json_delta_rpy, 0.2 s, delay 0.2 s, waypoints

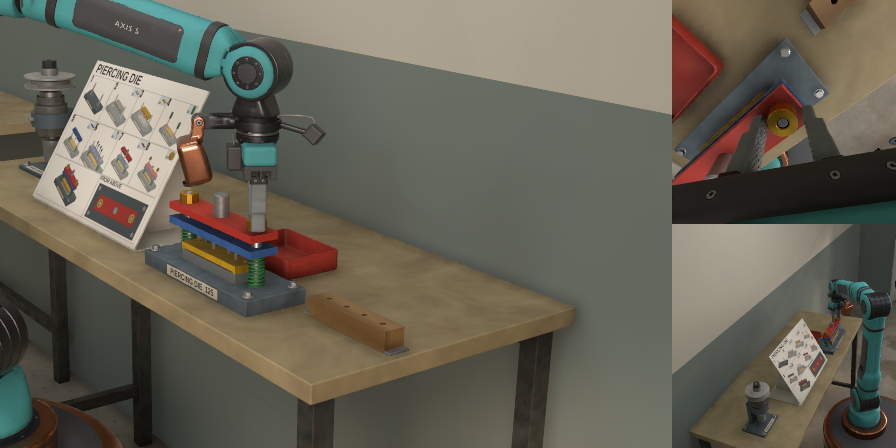R 291 -443 130, 0 0 -100, -60 -80 0, 39. Base. Camera -795 -1626 590, 70 66 -28, 69 -72 3

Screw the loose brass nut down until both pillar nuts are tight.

{"arm": {"position": {"x": 0.4, "y": -0.2, "z": 0.5}, "rotation": {"roll": 0.1, "pitch": 0.0, "yaw": 57.8}}, "base": {"forward": -0.2, "left": 0.1, "turn_left": 0.0}}
